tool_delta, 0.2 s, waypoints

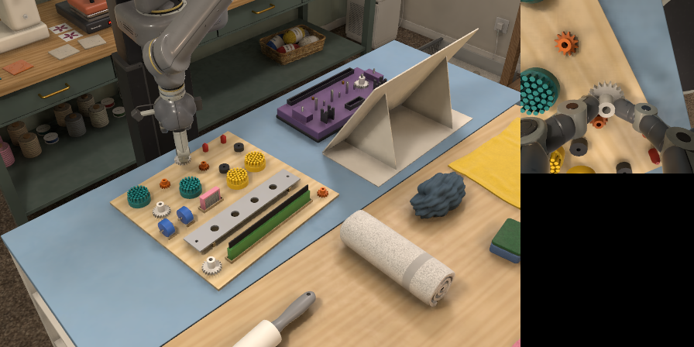R -235 876 1158, -2 100 6, -25 -6 97, 12, tips 0 -20 175, 30 105 172, 0 16 177, -30 103 173. Base. Camera 1808, -3 64 77, 100 4 0

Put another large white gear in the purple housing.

R460514485500500497488t500507498i500494503m500490497r500496502 B500500500
